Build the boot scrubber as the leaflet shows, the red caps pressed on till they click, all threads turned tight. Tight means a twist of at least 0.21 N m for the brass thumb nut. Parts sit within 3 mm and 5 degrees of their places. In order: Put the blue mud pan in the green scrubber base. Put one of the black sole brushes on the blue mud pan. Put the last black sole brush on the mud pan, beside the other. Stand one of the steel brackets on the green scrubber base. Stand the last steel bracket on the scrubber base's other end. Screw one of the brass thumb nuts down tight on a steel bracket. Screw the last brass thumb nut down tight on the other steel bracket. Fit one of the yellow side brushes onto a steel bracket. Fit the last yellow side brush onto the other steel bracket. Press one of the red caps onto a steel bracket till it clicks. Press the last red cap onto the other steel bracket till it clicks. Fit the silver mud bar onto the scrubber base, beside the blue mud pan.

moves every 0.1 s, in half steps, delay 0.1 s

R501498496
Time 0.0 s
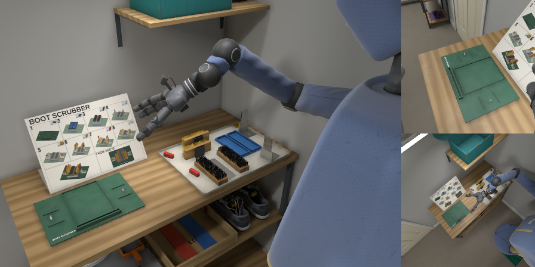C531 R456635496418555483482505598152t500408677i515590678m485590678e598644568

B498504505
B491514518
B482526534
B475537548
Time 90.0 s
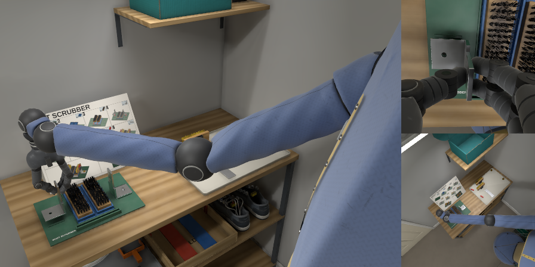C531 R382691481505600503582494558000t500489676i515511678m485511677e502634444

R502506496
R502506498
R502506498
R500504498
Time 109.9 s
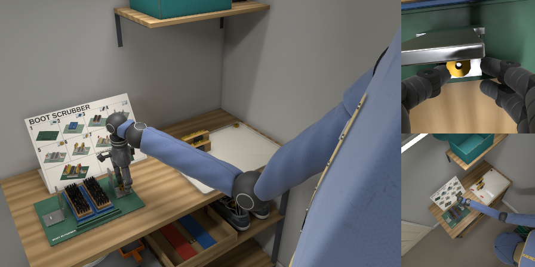C531 R430714516499600502457498590036t500468677i515525678m485527678e542668452

R501496474t500507499
R528498469t500507498
R536498482
R532496504t500499500
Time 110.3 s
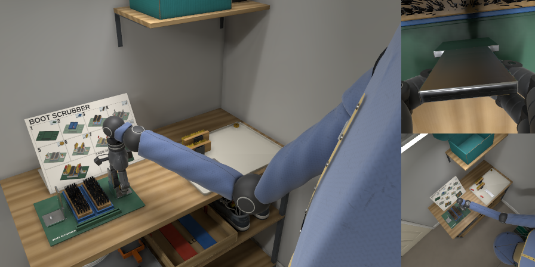C531 R431714512499600503457497590031t500474676i515529678m485527678e546672449

R533498508
R530498504i500493499
R496498518i500492499
R463496534i500491498
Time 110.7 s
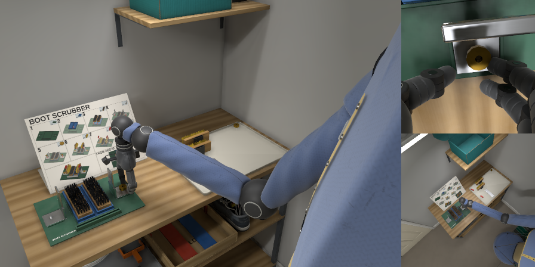C531 R436714514498600503458497591034t500473676i515531679m485527678e548672449

R460496517i500495499
R475498491i500500499
R476496479i500502500
R478494481t500505499
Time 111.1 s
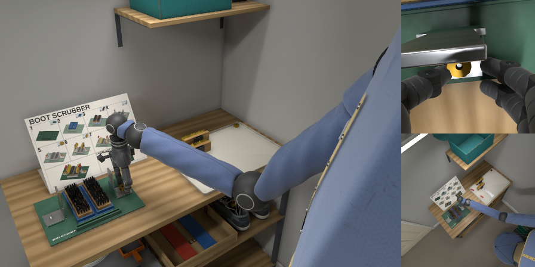C531 R430714517499600502457498590035t500468677i515524677m485527678e543668452

R499496474t500506499
R526498469t500506499
R536498484
R534496504t500499500
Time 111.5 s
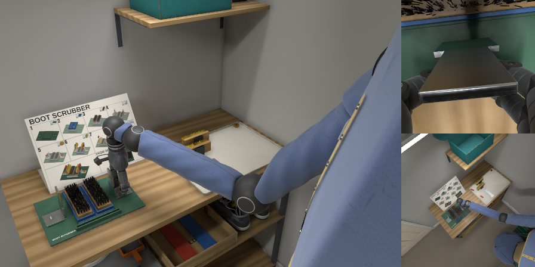C531 R431714512499600503457497590032t500473677i515528678m485527678e546672449

R533498508
R530500504i500494499
R498498518i500492499
R463496534i500491499
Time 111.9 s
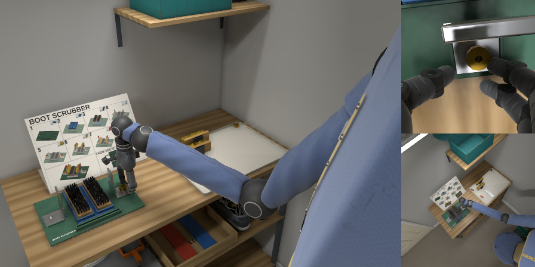C531 R436714514498600503457497590034t500472677i515531679m485527678e548673449

R457496519i500495499
R473498491i500500499
R476496479t500504499i500502500
R478494481t500506499
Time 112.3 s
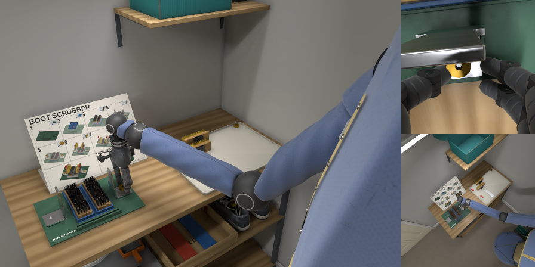C531 R429714517499600502457498590036t500467677i515525677m485527678e543668452

R501496474t500507499
R528498469
R536498482
R532496504t500499500
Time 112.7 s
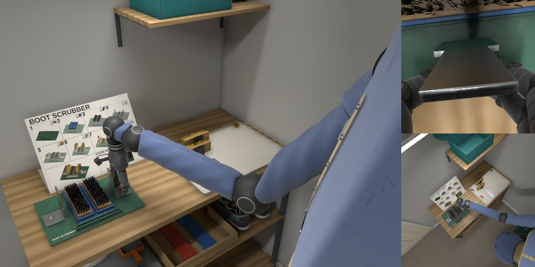C531 R431714512499600503457497590032t500474677i515529678m485527678e546672449

R533498508
R534500500i500493499
R523500495i500492498
Ri500490498
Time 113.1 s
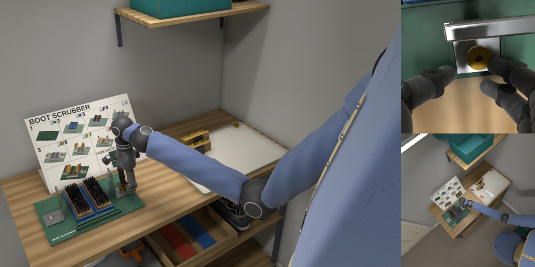C531 R437714513498600503458497590035t500472677i515532679m485527678e550674448

Ri500490498
Ri500489497
Ri500488497
R498498498i500488497
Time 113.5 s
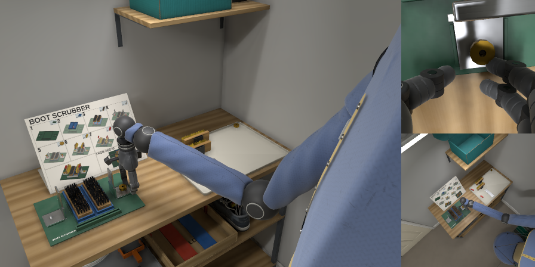C531 R437714513499600503458497591034t500472677i515531679m485527678e550674448

R476496517i500487497
R454496532
R456494517
R473498491i500502500
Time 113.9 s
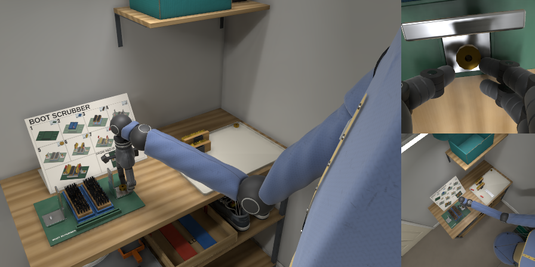C531 R431714518499600503458497591030t500471677i515519676m485527678e544669452

R478496481i500506502
R478496483t500504499i500507502
R501498476t500505499i500505501
R526498469t500506499
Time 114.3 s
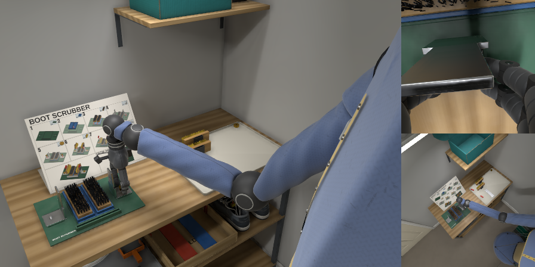C531 R427714515499600503457497590034t500469677i515524678m485527678e543669451

R536498484t500503499
R532496504t500499500
R533498506t500499500
R530498504i500493499
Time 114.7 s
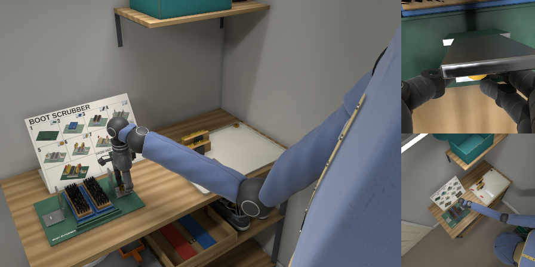C531 R434714513498600503457496590034t500473676i515532679m485527678e549673449

R496498520i500491498
R462496533i500490498
R457496519
R473498493i500500501
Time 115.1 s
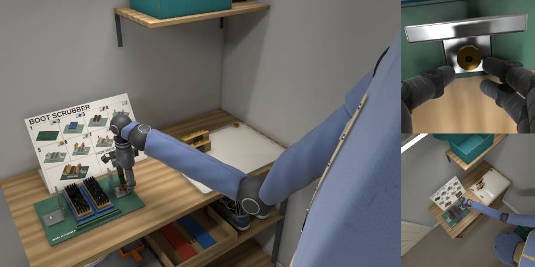C531 R431714518499600503458497590033t500471677i515525677m485527678e544669452

R476498481i500502501
R478496481t500505499
R501496474t500506499
R528496469t500507499i500501500
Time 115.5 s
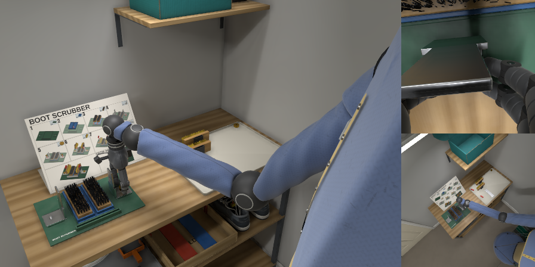C531 R427714515499600503457497590034t500469677i515526678m485527678e543669451

R538498485t500503500
R532496504t500499500
R533498506
R530500504i500493498e509506493
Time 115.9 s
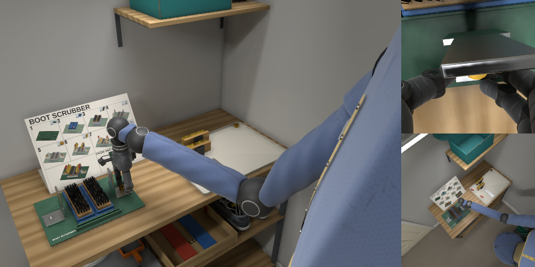C531 R434714513498600503457496590034t500473677i515532679m485527678e548673449

R498498518i500491498
R462496533i500490498
R457496519i500495499
R475498493i500501500
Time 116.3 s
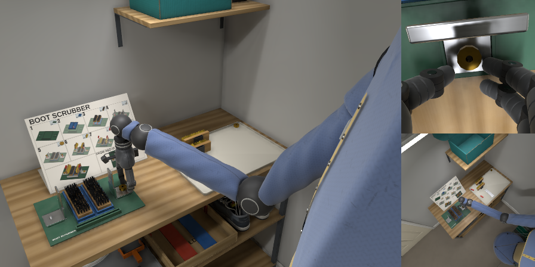C531 R431714518499600503457497590033t500470677i515524678m485527678e543669452

R478496479t500504499
R478494481t500505499
R501496474t500506499
R526498469t500507499
